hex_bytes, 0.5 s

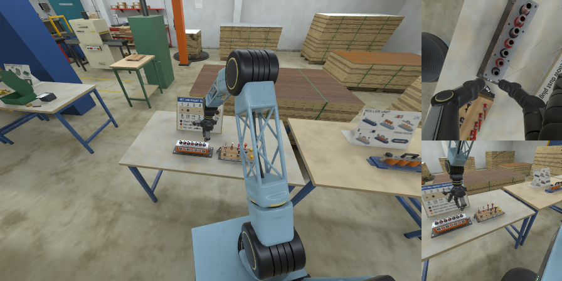R -42 717 750, -14 99 1, -24 -4 97, 25, tips 0 -25 175, 30 124 158, 0 23 178, -30 123 158. Camera 908, 0 71 71, 100 0 0

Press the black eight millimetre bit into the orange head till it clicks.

6A17F07D47C16C5E95D0D80081180380080080080080080080080A7F4
